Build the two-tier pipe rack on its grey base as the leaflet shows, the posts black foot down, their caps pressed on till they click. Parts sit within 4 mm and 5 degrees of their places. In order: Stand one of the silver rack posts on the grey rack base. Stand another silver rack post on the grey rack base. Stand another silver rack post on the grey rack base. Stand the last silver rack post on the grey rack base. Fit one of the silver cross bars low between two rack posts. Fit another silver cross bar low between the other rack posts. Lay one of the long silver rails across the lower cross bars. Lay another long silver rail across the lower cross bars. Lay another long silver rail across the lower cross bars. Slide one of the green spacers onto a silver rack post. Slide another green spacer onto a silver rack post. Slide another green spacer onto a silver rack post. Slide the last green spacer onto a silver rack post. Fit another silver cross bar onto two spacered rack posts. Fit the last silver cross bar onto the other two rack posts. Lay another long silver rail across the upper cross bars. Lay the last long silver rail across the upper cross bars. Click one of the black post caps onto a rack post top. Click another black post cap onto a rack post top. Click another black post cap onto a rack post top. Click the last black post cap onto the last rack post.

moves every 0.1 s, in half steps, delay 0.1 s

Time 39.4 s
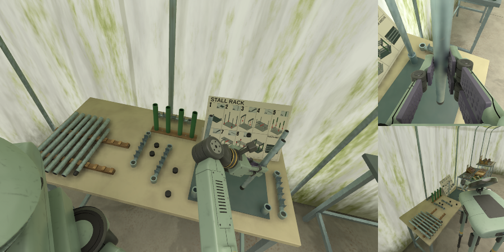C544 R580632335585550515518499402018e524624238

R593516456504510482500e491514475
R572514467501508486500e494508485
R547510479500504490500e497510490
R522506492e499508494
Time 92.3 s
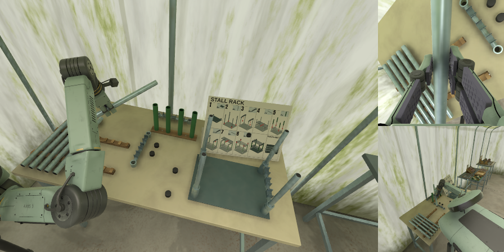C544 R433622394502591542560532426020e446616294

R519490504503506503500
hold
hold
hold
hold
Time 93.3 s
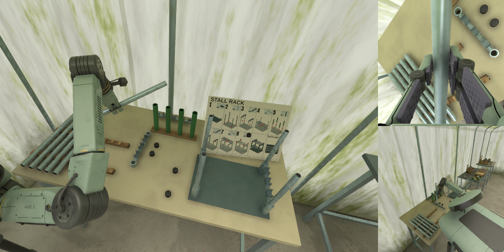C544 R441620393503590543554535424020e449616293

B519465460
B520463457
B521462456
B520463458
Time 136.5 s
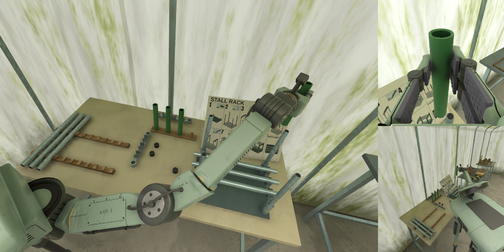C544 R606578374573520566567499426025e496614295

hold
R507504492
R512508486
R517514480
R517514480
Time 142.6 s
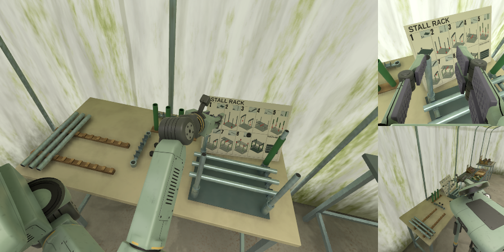C544 R532604371551543575583496445043e479617246

R418534558e524506529
R425546563e533510538
R436556565e530504540
R444564566
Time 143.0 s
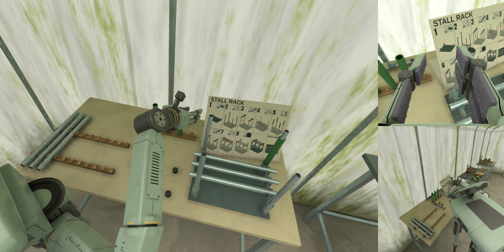C544 R515612384551543575584497445043e483617252

R451572566502498499500e538518552
R460578567503496500500e549542560
R470580567504496502500e546544563
R474580566504496502500
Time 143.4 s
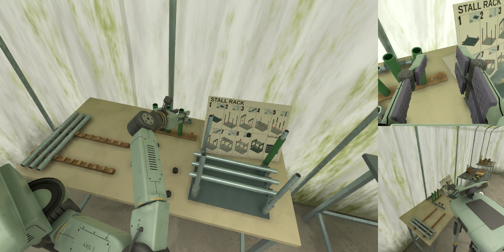C544 R506628398550542576584498446043e491620263

R477584567
R485584563501496502500
R489572553501496502500
R493552538501496502500
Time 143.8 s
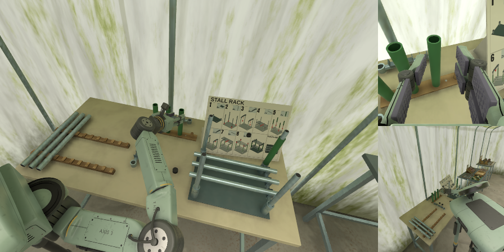C544 R501645412547541578586499449043e498628277

R497528520e507514517
Re502502506
R500502500
R500500500
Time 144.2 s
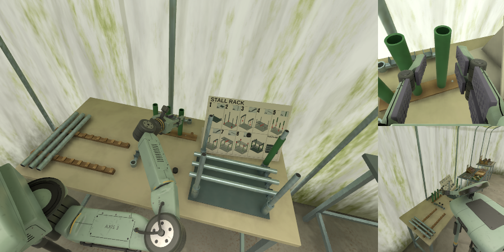C544 R500651416546541579586500450043e500633282

hold
R504502505
R509508513
R515516524
R517518530501500502500
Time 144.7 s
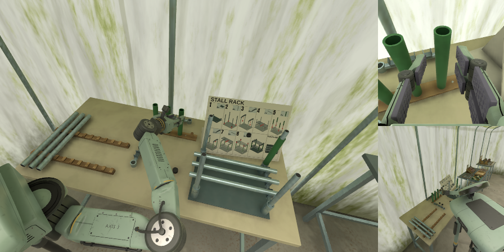C544 R501651417546541579586500450043e501633283

R517516530e505508524
R519516529
R516512525
R514512522
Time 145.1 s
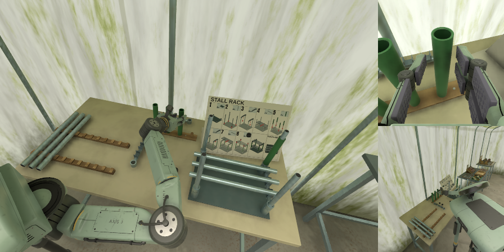C544 R505655423546541579586501450043e502635288

R508508514
R502504506
R501500502
hold
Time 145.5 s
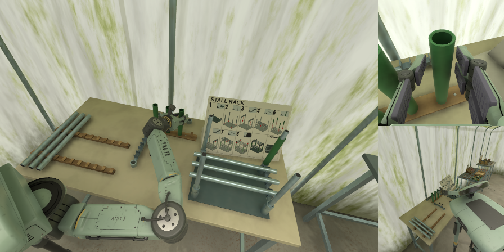C544 R507657427546541579586501450043e503637291

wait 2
R500500500500500500460
R500500500500500500460
R500500500500500500460
R500500500500500500462
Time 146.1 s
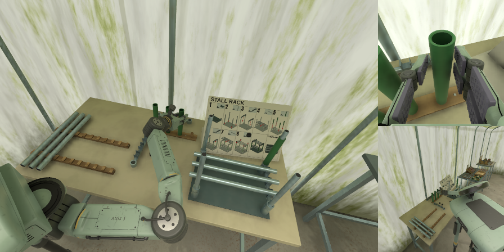C544 R507657427546541579586501450034e503637291

hold
hold
hold
hold
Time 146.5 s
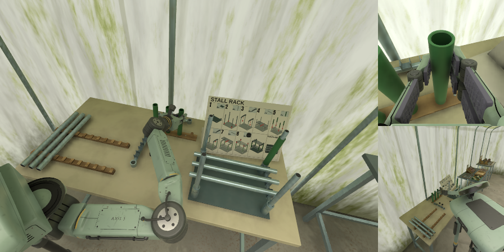C544 R507657427546541579586501450025e503637291

hold
hold
R500484500
R500466500
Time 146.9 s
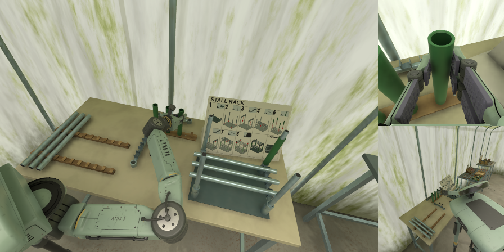C544 R507657427546541579586501450025e503637291

R499442498e492460499
R502424496e488448494
R511410484e484444482
R521402472499502498500
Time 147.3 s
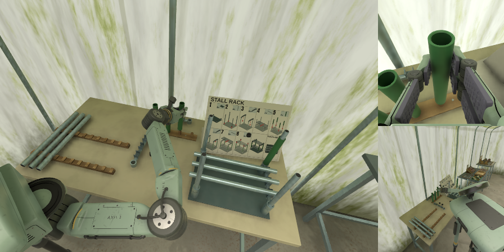C544 R507643426545541579587501450025e501630291

R527400465500504497500
R530400466
R531400465502504499500e489478481
R533398463502506499500e496494491
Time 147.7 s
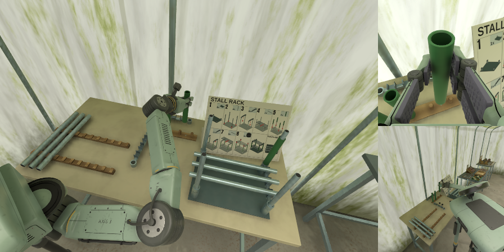C544 R513622419548541578585500448025e497620285

R534404465503506498500
R537404463504508499500
R538404460504510499500e498492501
R541406458504510499500e499496506
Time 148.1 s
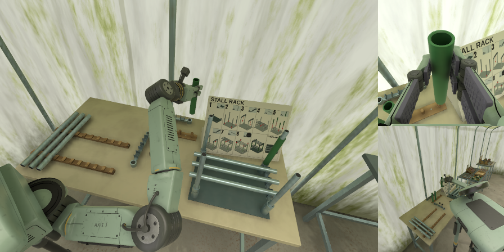C544 R521601411552539576583501444025e495616283

R546414454504514499500e492482499
R545418447504518499500e492482499
R546430434502522499500e494488499
R548454430497524500500e491484492
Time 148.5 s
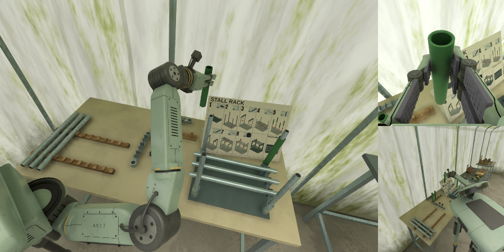C544 R530582400559537571576502435025e494613283

R538476440494522502500e494490495
R519494459491514502500e502504503
R510504480496508501500e505508506
hold
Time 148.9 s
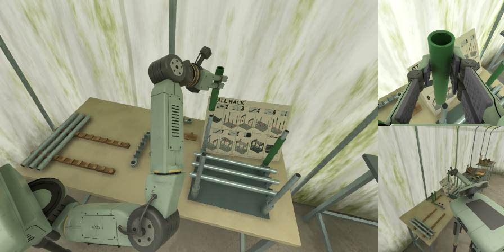C544 R537578388568540561567500426025e494612282

hold
hold
R497508492499500498500
R497516485
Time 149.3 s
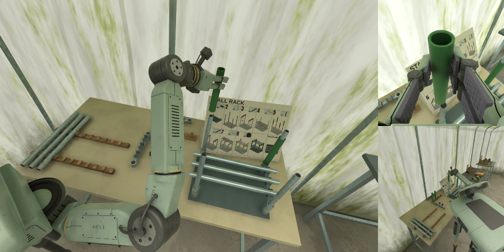C544 R537579388568540561567500425025e494613283

R498520487
R498520494498500501500
R499518498
R499516498
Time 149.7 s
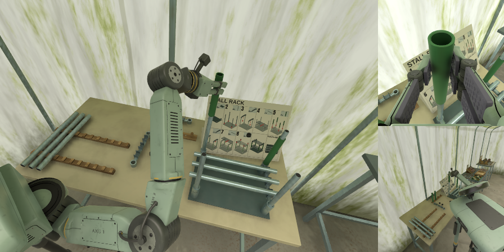C544 R536583386569541560566499425025e494615280

R502512499
R502510499
hold
hold
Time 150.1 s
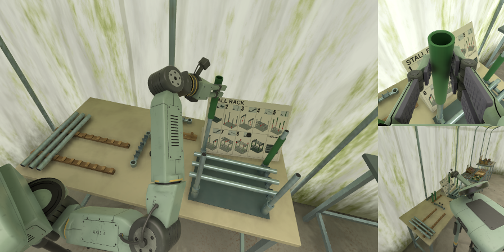C544 R537585386569541560566499425025e495617279

hold
R498514501
R500534500
R502554499
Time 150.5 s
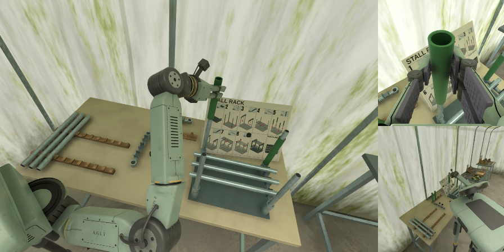C544 R536587386569541560566499425025e495617278

R500566500
R500574500
R500576500
R500574500
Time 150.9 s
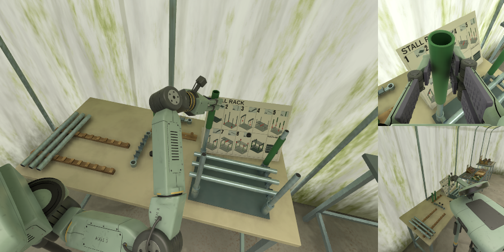C544 R537602386569541560566499425025e497625274

R500574500
R502576499
R500576500
R500574500
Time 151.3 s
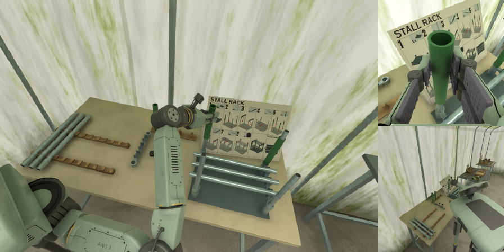C544 R537618386569541560566499425025e498635270

R500574500
R500568500
R502556499
R500540497
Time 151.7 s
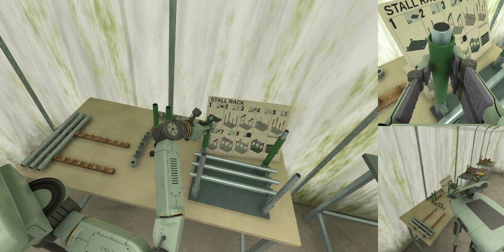C544 R537633386569541560566499425025e498645267

R500528500
R501520502
R501516502
R503508500
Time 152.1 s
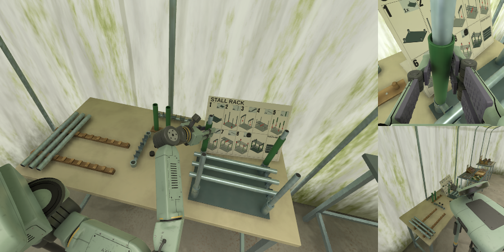C544 R537638386569541560566499425025e498649266

hold
hold
hold
R501506502500500500518
hold
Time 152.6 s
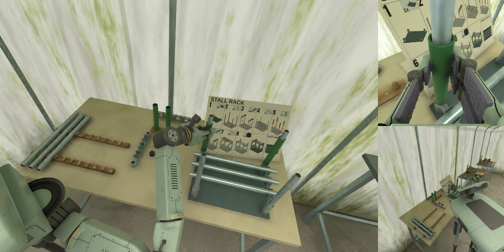C544 R537638386568541560566499425025e498650266

hold
R499500498
hold
hold
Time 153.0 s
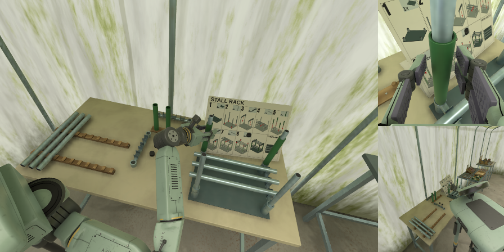C544 R537639386568541561566499425043e498650266

R495496496
R486488488
R475480476
R463474467
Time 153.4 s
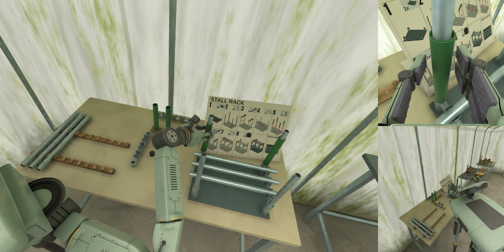C544 R536638384568541560566499425043e497650265

R446474468
R426480477500500503500
R414494498499498506500
R412508525499498508500
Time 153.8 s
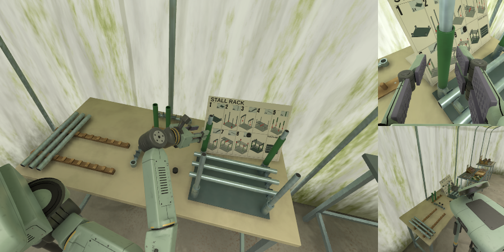C544 R525633378568541561566500425043e495647260

R415518550499496508500
R423522564499492506500
R429522572500488503500
R431522575498482501500e517484567
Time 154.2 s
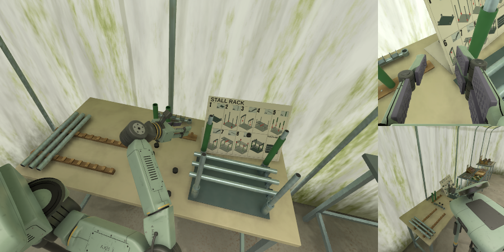C544 R507636387564544563569503428043e499642271

R435522577499480498500
R443524577502478496500
R445526580502476496500
R446526579502476496500
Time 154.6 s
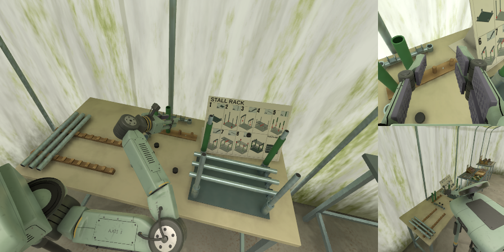C544 R493641403556544571578502437043e502640285

R457520566502480496500
R471516549502486496500
R485510526
R493504510502496499500
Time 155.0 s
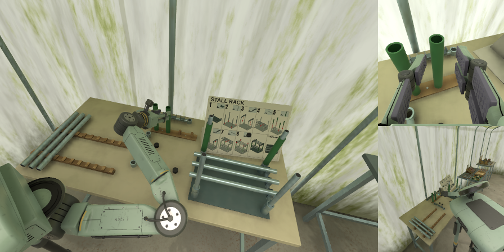C544 R484645417547542578586500449043e504643297

hold
hold
hold
hold
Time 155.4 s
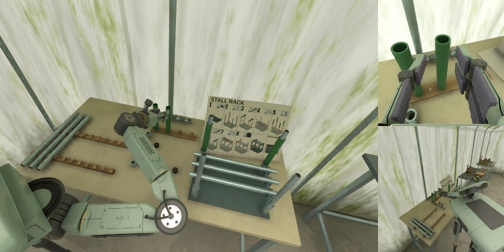C544 R483646419546541579587500450043e504643297

R507504510
R514510519
R519516529e499502516
R518516531501502502500
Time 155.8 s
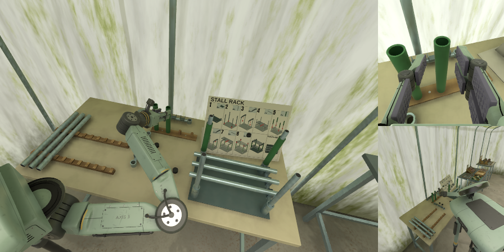C544 R485647421545541579587500450043e504644299

R519516533
R517516530
R515514524
R511510519
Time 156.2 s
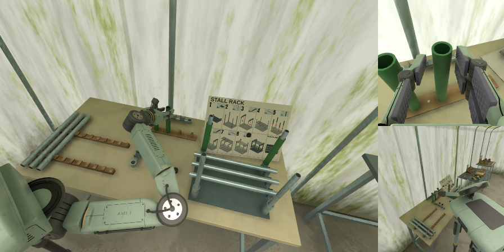C544 R489651428546541579586500449043e504646303

R507506512
hold
hold
hold
hold
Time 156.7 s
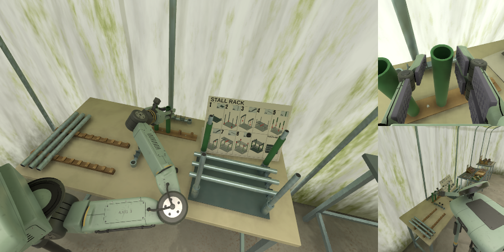C544 R490652430546541579586500450043e504647304

R500500500500500500460
R500500500500500500460
R500500500500500500460
R500500500500500500463
hold
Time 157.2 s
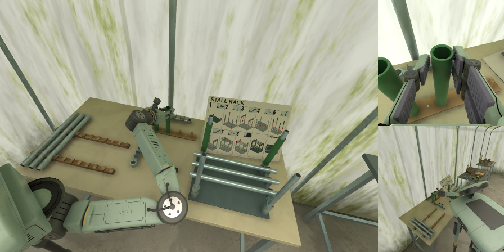C544 R490652430546541579586500450029e504647304

hold
hold
hold
hold
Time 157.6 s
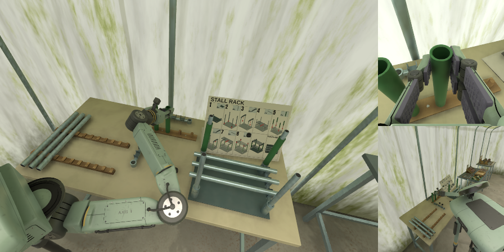C544 R490652430546541579586500450025e504647304

hold
R500486500
R500468500
R500444500
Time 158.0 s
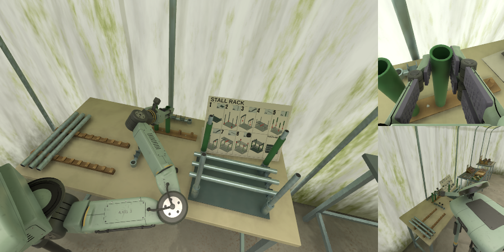C544 R490651430546541579586500450025e504646304

R505426496
R525420484501502502500e495458486
R546418471504506502500e496464468
R560418463507508502500e497476462
